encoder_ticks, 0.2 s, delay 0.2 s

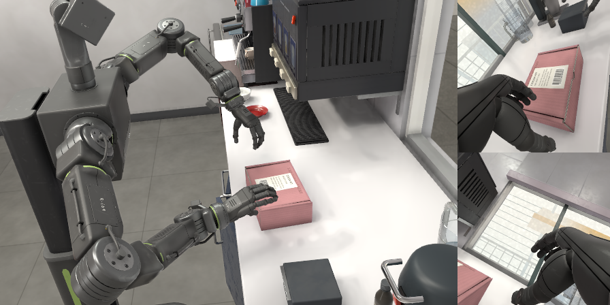R joints 35 75 -78 132 119 49 -49, 465 -195 1042, 75 37 -55, 59 2 81, 62, tips 13 2 105, 18 76 105, 3 76 106, -11 76 102, -23 78 91. L joints 112 52 -125 120 80 -32 31, 469 120 1039, -8 -9 -99, -74 68 0, 61, tips 13 -2 104, 18 -76 105, 3 -77 106, -11 -77 102, -23 -78 90. Torso joints 798. Base. Camera 337 -1069 1725, 5 86 -51, 99 -11 -8
2446,2907,1166,3555,3400,2610,1491,62,13,2,105,18,76,105,3,76,106,-11,76,102,-23,78,91,3318,2643,626,3410,2963,1682,2400,61,13,-2,104,18,-76,105,3,-77,106,-11,-77,102,-23,-78,90,798,0,0,2048

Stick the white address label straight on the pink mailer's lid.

done
